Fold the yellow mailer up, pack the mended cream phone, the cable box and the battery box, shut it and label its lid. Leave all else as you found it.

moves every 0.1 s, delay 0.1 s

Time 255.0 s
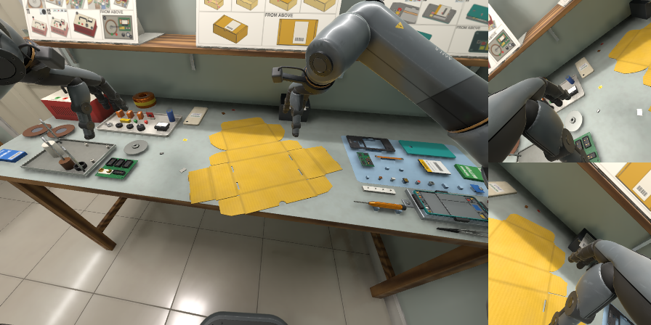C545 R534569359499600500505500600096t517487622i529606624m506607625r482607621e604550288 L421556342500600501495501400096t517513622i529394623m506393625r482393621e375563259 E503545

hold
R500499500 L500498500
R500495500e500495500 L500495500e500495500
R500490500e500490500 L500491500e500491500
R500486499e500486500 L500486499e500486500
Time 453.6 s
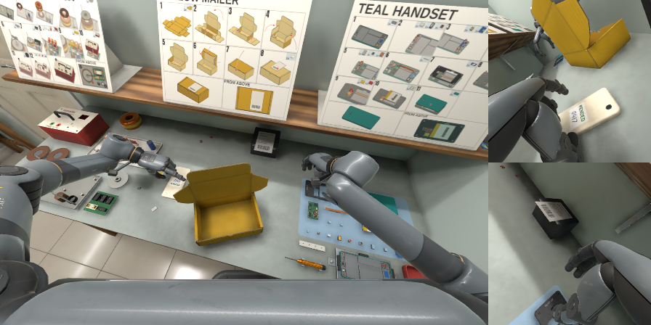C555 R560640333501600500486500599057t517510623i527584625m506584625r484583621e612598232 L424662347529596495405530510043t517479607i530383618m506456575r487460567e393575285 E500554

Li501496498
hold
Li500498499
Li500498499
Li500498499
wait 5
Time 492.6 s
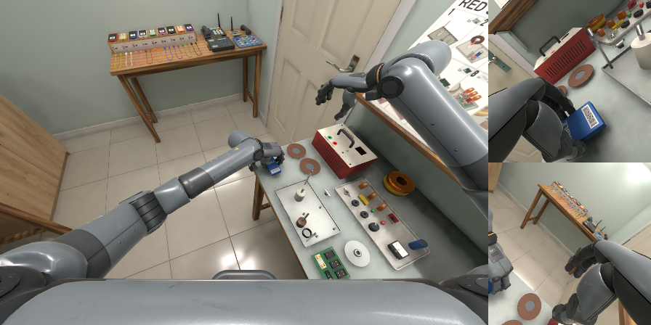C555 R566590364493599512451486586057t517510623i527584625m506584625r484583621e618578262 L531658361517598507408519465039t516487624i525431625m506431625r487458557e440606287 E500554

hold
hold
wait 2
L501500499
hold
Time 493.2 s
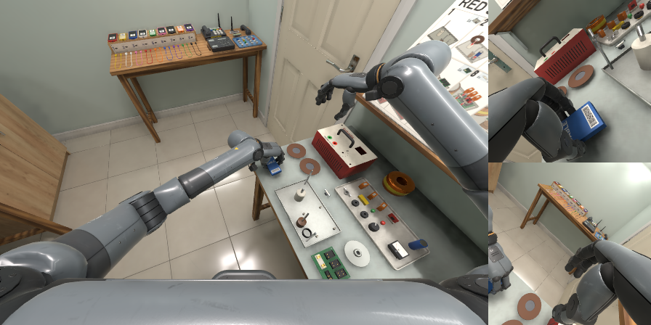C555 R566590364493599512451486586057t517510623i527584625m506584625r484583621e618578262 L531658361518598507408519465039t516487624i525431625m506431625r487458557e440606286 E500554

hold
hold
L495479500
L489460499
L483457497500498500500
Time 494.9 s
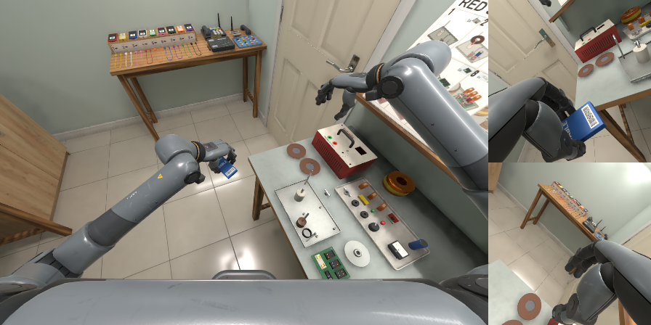C555 R566590364493599512451486586057t517510623i527584625m506584625r484583621e618578262 L481633341514598513428519433039t516487624i525431625m506431625r487458557e400608253 E500554

L457495482500490501500
L474497489
L491499496499498500500
hold
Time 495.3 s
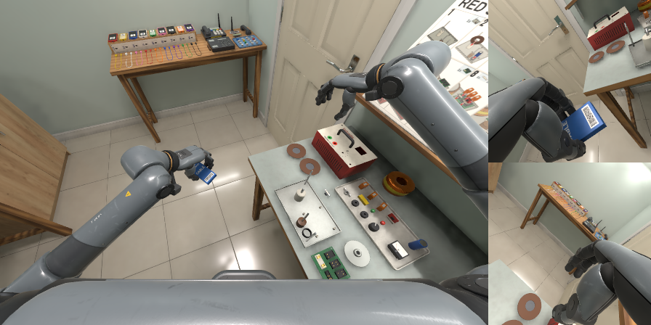C555 R566590364493599512451486586057t517510623i527584625m506584625r484583621e618578262 L464631335511598514437518424039t516487624i525431625m506431625r487458557e394604238 E500554

hold
hold
hold
B498500501
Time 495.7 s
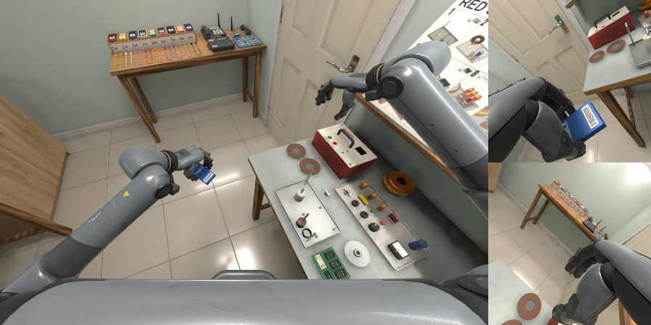C555 R566591364493599512451486586057t517510623i527584625m506584625r484583621e618578262 L464631334511598513438518424039t516487624i525431625m506431625r487458557e393604237 E500554

B492500504
B484500508
B476500513
B469499518
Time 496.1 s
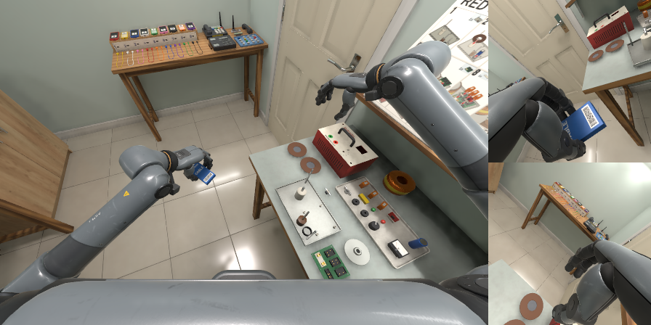C555 R566591363493599512451487586057t517510623i527584625m506584625r484583621e618578260 L464631334511599513438517424039t516487624i525431625m506431625r487458557e393604236 E500554

B461499522
R499499499 B454499524
B448499525
R500499498 L500499498 B443498529
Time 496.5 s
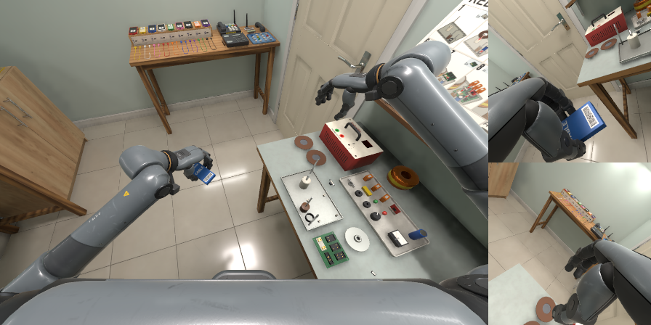C555 R566591364493599512451487586057t517510623i527584625m506584625r484583621e618578261 L464631334511598513438517424039t516487624i525431625m506431625r487458557e394604237 E500554

B438498532
B435498533
B433498533
B431498535
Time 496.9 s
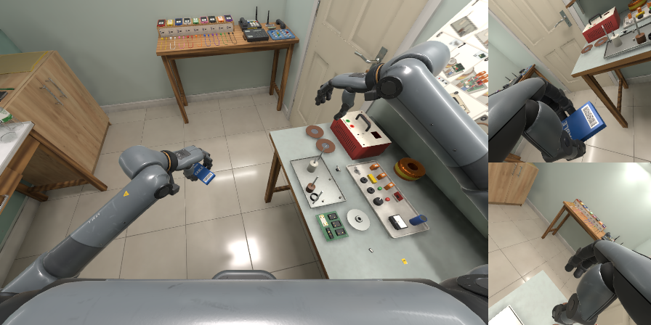C555 R566590364493599512451486586057t517510623i527584625m506584625r484583621e618578262 L464631334511598513438518424039t516487624i525431625m506431625r487458557e393604237 E500554

B430498535
Lt503483498i500507499m500508497r500499499 B431498535
B433498535
B436498534
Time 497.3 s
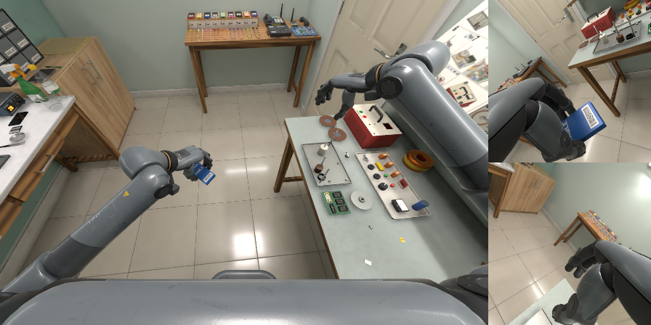C555 R566590364493599512451486586057t517510623i527584625m506584625r484583621e618578262 L464631334511598513438518424039t516487624i526431625m506431625r487458557e393604238 E500554

B439498531
B443498528
Lt500483497 B448498526
B454499522
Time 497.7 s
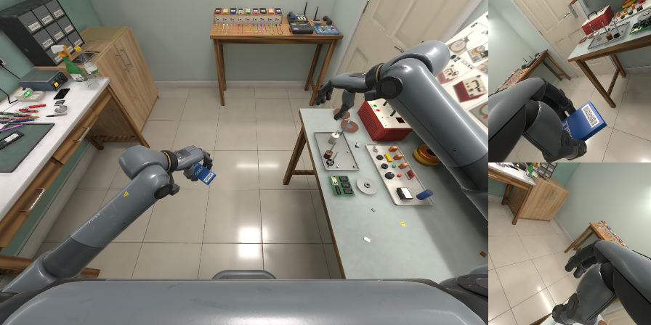C555 R566590364493599512451486586057t517510623i527584625m506584625r484583621e618578262 L464631334511598514438518424039t518487624i526431625m506432625r486457556e393604238 E500554

B461499518
R502501502 L501501502 B469499515
B476499513
B484500507
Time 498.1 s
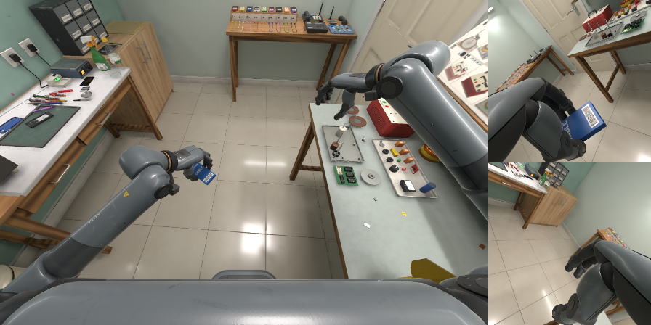C555 R566590364493599512451486586057t517510623i527584625m506584625r484583621e618578263 L464631335511598514438518424039t517486623i526431625m506431625r486457556e393604238 E500554

B493500502
R500501501 B498500498
B499500492
B498500484
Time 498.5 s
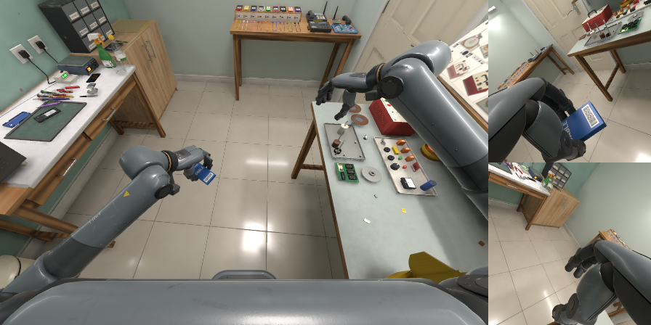C555 R567590364493599512451486586057t517510623i527584625m506584625r484583621e618578262 L464631335511598514438518424039t517486623i526431625m506431625r486457556e393604238 E500554

B496500475
R501499498 L501498498 B495500466
R502499498 B494500459
L502500501 B492500452
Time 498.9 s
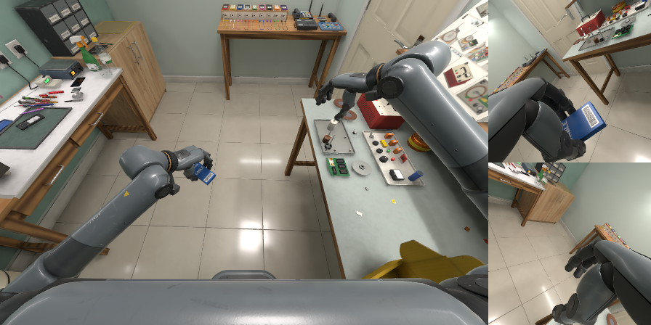C555 R567590364493599512451486586057t517510623i527584625m506584625r484583621e618578262 L464631334511598513438518424039t517486623i526431625m506431625r486457556e394604238 E500554

B491500446
R500500499 B491500439
B490500434
B489500429
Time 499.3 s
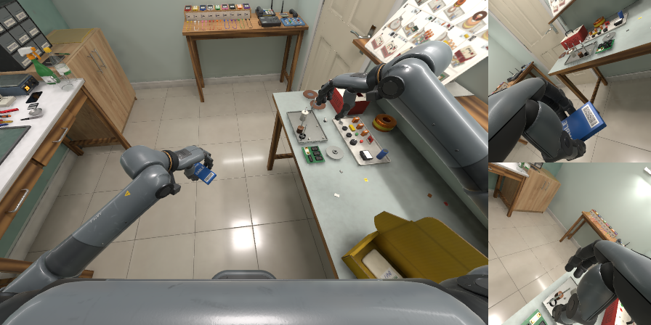C555 R567590363493599512451486586057t517510623i527584625m506584625r484583621e618578261 L464631335511598513438518424039t517486623i526431625m506431625r486457556e394604238 E500554

R501500499 B488500425
B487501421
B487501418
B487501416
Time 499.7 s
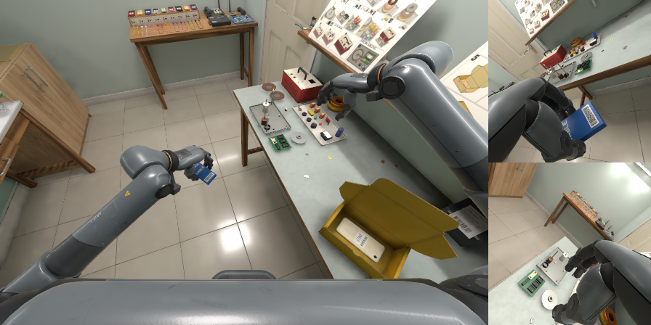C555 R567591363493599512451486586057t517510623i527584625m506584625r484583621e618578261 L464631335511598513438517424039t517486623i526431625m506431625r486457556e394604238 E500554

B487501416
B487501416
B487501416
B487501418
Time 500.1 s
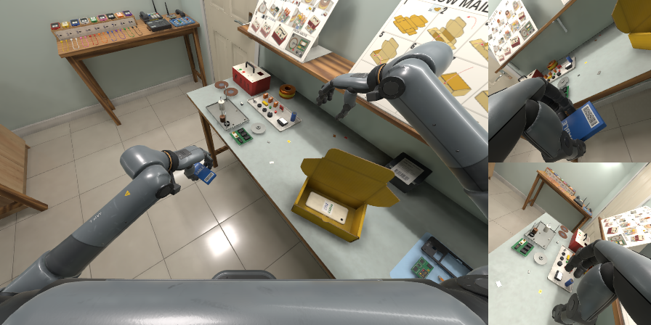C555 R567591363493599512451486586057t517510623i527584625m506584625r484583621e618578261 L464631335511598513438517424039t517486623i526431625m506431625r486457556e393604238 E500554

B487501421
B488501424
B489501428
B489501433
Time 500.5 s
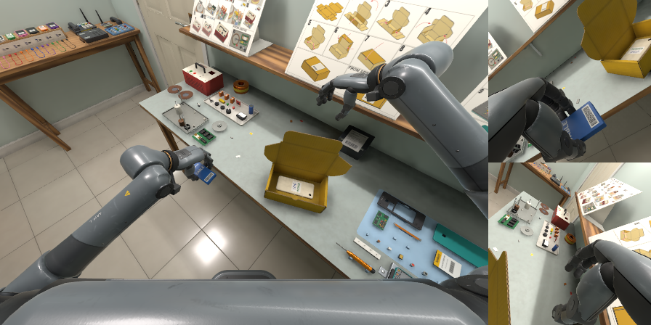C555 R567590363493599512451486586057t517510623i527584625m506584625r484583621e618578261 L464631335511598513438517424039t517486623i526431625m506431625r486457556e393604238 E500554

B490501439
R499499500 B491500445
B492500452
B493500459
